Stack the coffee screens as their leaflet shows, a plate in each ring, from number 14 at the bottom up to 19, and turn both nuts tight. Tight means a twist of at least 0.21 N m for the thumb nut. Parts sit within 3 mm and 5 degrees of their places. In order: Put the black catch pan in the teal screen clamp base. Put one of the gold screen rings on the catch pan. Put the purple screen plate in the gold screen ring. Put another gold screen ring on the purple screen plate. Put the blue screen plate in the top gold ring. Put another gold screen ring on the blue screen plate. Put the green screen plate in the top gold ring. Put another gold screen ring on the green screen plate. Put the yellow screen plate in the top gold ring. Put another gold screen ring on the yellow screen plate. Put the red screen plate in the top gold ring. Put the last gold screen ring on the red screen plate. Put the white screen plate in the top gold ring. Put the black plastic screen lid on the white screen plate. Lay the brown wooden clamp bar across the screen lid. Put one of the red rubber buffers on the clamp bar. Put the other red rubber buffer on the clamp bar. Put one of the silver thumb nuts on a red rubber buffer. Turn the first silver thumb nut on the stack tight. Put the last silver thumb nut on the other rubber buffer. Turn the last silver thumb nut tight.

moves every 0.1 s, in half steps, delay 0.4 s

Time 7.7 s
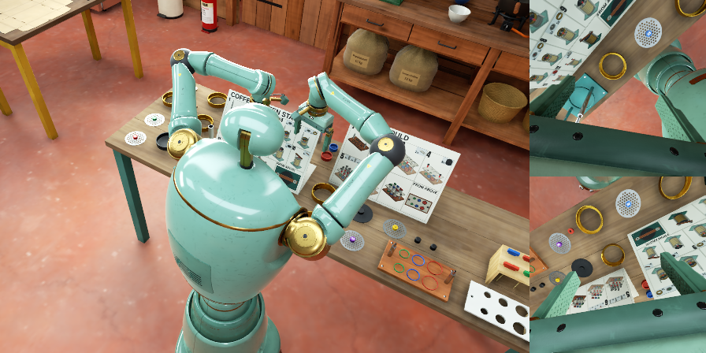C547 R557733508500600500426500567110e596684448 L512745525500600500505500400110e448695556

hold
R500504500 L500504500
R500518500e503514502 L500518500e500508500
R502534501e506530505 L502534501e502522501
R502544501e509540507 L502544501e503536505
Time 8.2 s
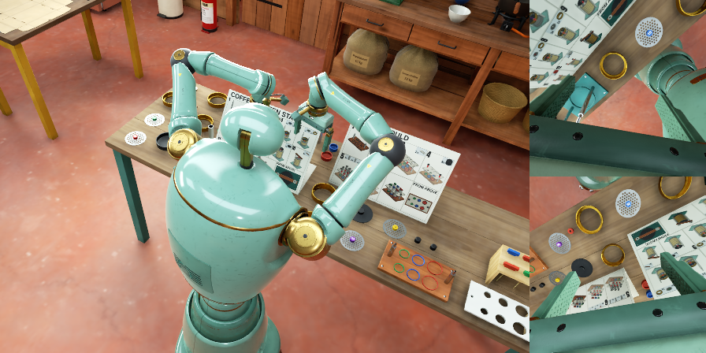C547 R557733508500600500426500567110e596684448 L512745525500600500505500400110e448695556

R500542500e511540506 L500542500e504538508
R497526498e508528503 L498528499e502528504
L497512495
R498500496 L498500496
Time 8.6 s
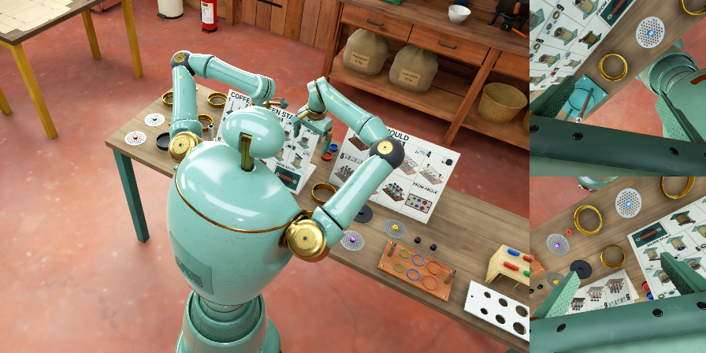C547 R557739508500600500426500567110e597687448 L512750526500600500505500400110e448697557

hold
hold
R500500500
hold
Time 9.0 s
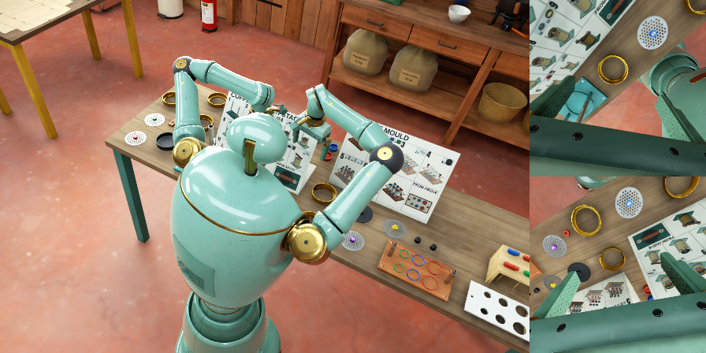C547 R557743508500600500426500567110e599693449 L512755525500600500505500400110e448703558

B500503505
B501510514
B502518525
B503525536
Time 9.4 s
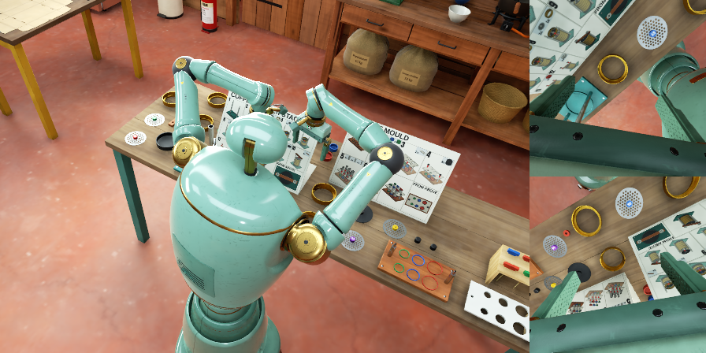C547 R557744508500600500426500567110e599693449 L512756525500600500505500400110e448703558

B503532547
B503538556
B503543562
B503549570
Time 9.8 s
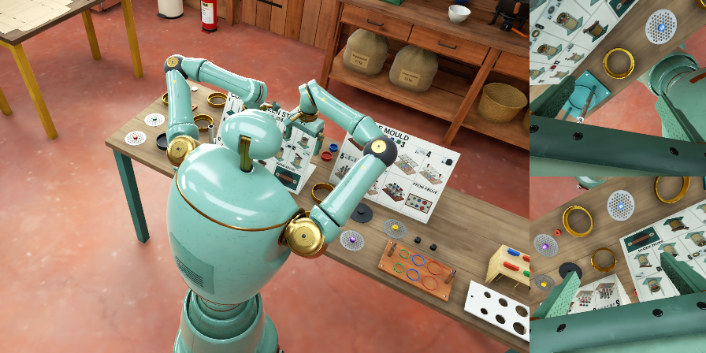C547 R549744515499600500423499563110e595693456 L504756530500600500510500401110e441703559

B503551574
B503554578
B502555580
B502555580
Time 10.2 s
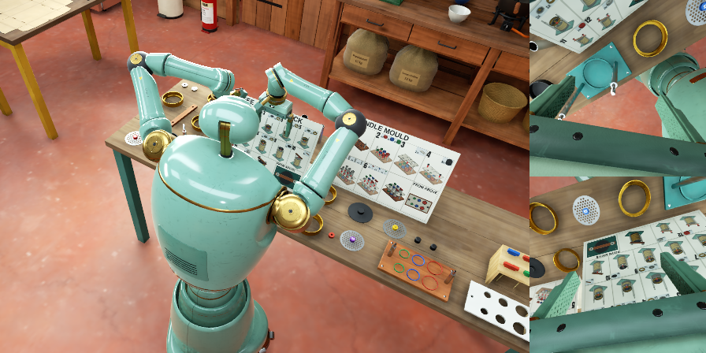C547 R521744536499600500413499549110e578693484 L474755543500600500527500404110e409703561

B503553577
B503551574
B503548570
L500498497 B503544563
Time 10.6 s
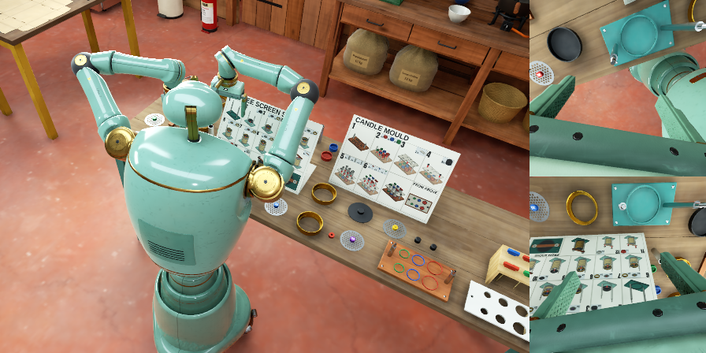C547 R478744557500600500404500527110e547693519 L431756553500600500549500413110e365703554

B503538555
B503532546
B502526537
B502518526
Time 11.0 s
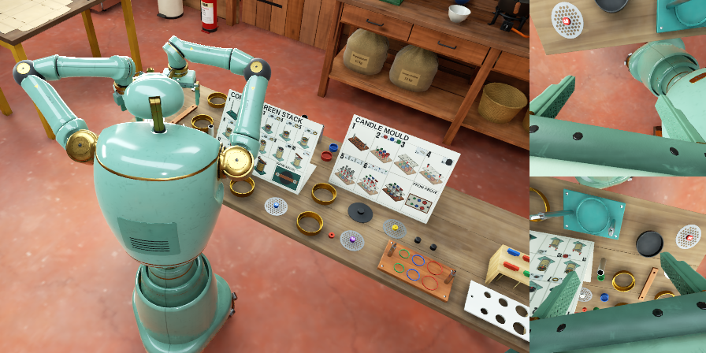C547 R435744566500600500400500506110e510693544 L390756552500600500567500426110e324703539

B501510515
hold
hold
hold
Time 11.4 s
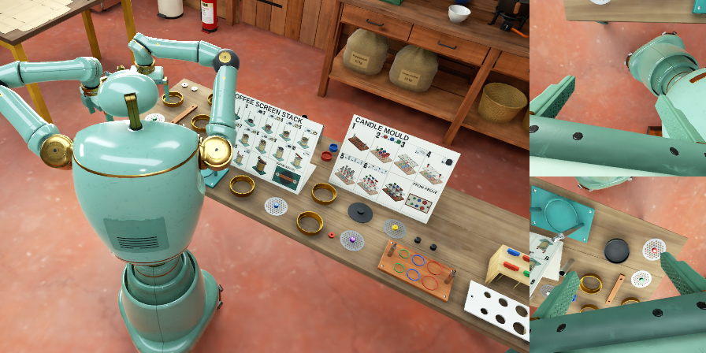C547 R409744567500600500400500493110e483693556 L366756547500600500576499435110e301703524

hold
R501518506500510500500 L480512515500496500500
R507538511501520498500 L464524533500492500500
R511558519501530498500 L446536549500490500500
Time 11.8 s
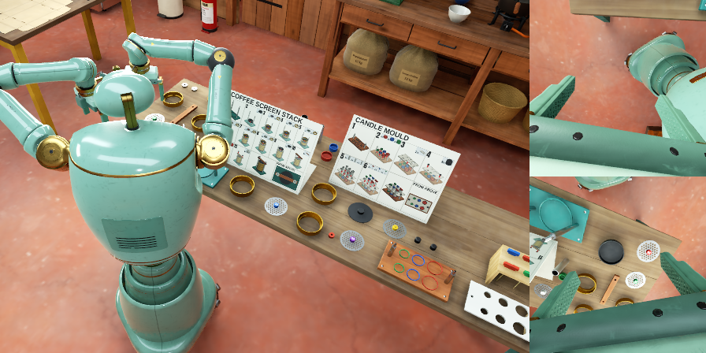C547 R407744567500600500400500492110e478693558 L364755546500600500577500436110e296703521

R510568523500536500500 L434544558502488501500
R510570523500536500500 L430546559502486501500
R511570521500536500500 L430546559502486501500
R511572521502538501500 L429546561502486501500
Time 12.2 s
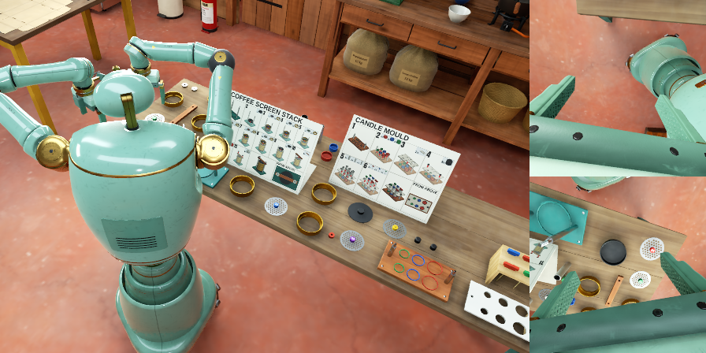C547 R408749568500600500400500502110e479695559 L359759551500600499579499439110e294706520

R511570521502538501500 L430548562502486501500
R511570521500538500500 L432546561502486501500
R511570521500538500500 L430546562502486501500
R510570523502536501500 L430546562503488500500
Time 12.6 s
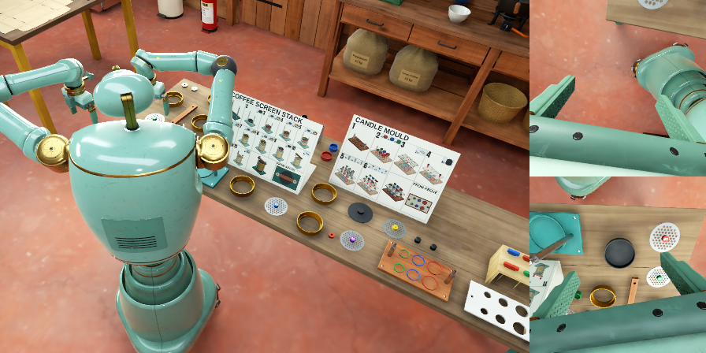C547 R409763573501600500403501525110e481703563 L346768562500600499584499446110e289716518

R510570523502536501500 L430546562503488500500
R513570523500538500500 L430546562502486501500
R511570521500538500500 L430546562502486501500
R511572521500538500500 L430546562502486501500
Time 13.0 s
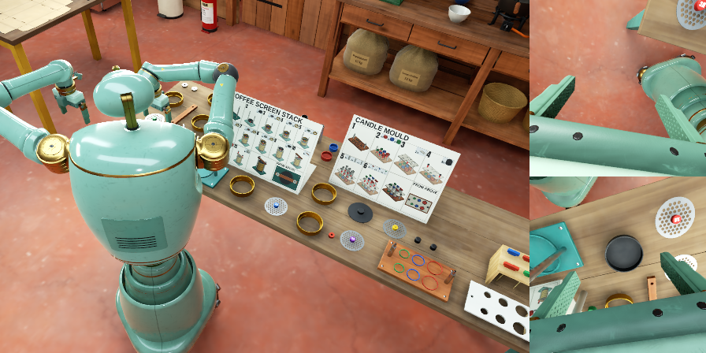C547 R412780579500600500416500555110e482713567 L329780576500600499590499456110e288723518

R510568523503536500500 L432544561503486502500
R508558519503530500500 L432544563503486502500
R506542512502522501500 L434544560502488501500
R505522507500512500500 L445538551502490501500
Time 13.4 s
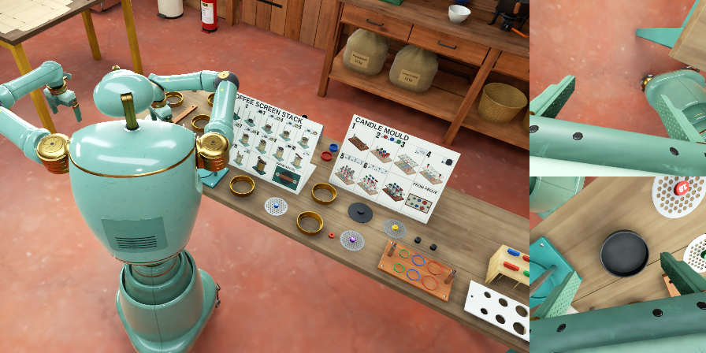C547 R414796584500600499435501576110e483723569 L313790589501600499594499465110e289728522

L460526537504492501500
L477512523
R500498497 L494502508502498501500
hold
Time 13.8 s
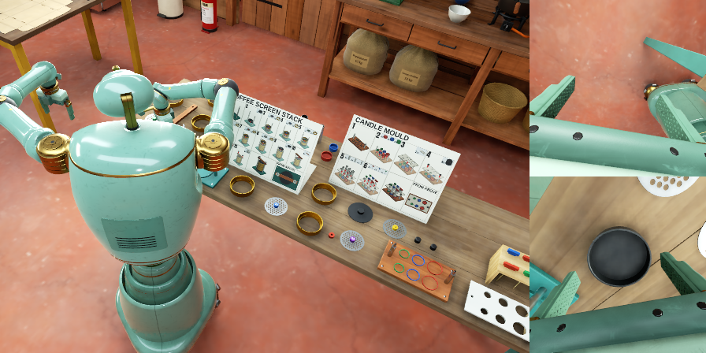C547 R416807588500600500452500588110e483732570 L299800602501600498597499474110e294734530

hold
L500498500
hold
R498498499 L498498499
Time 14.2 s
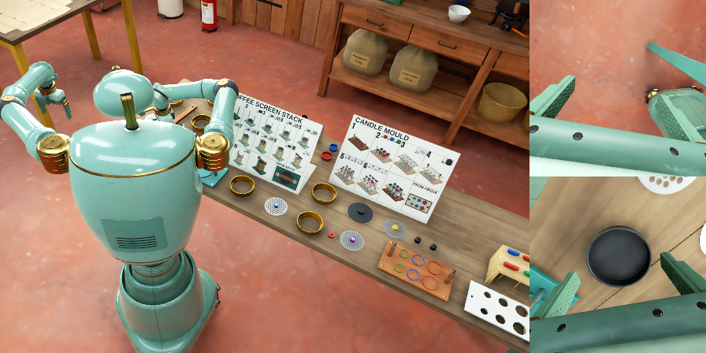C547 R416807588501600500453500588110e483732570 L294803606500600499597499477110e298737535

L498496499
hold
R501498498 L501498498
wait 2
R503520502
